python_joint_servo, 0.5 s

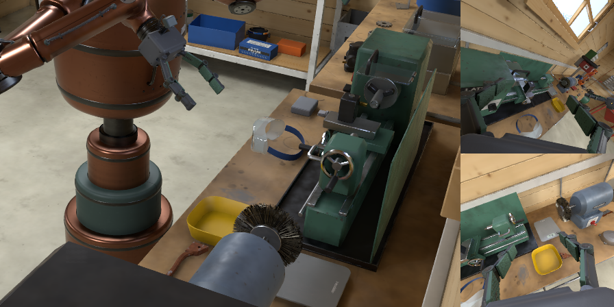R joints -2 80 31 135 -119 81 48, 481 -416 1210, 80 -14 -58, -17 -99 1, 105. L joints 25 56 11 107 -82 64 -6, 576 254 1287, 62 -73 -30, -65 -68 33, 138. Torso joints 470. Camera 1077 -1781 1923, -31 81 -50, 92 39 7
right.servo_j([-0.038, 1.405, 0.549, 2.364, -2.077, 1.408, 0.830])
right.gripper.move(0.105)
left.servo_j([0.431, 0.984, 0.200, 1.867, -1.423, 1.119, -0.103])
left.gripper.move(0.138)
torso.move(0.470)

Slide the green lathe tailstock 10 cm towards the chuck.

right.servo_j([0.553, 1.360, -0.107, 2.192, -2.135, 1.461, 0.870])
left.servo_j([0.431, 0.982, 0.200, 1.864, -1.421, 1.120, -0.107])
